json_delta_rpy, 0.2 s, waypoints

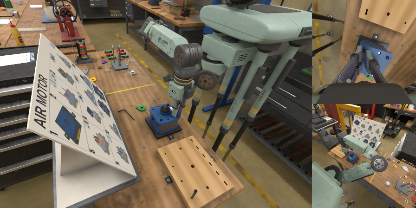R 486 119 80, 0 0 -100, 96 29 0, 8. Base. Camera 812 504 524, -39 -66 -64, -89 46 7

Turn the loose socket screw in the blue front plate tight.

{"arm": {"position": {"x": 1.5, "y": 1.0, "z": 0.0}, "rotation": {"roll": 0.1, "pitch": 0.0, "yaw": -0.2}, "grip": 0.04}, "base": {"forward": -0.1, "left": -0.4, "turn_left": 0.0}}
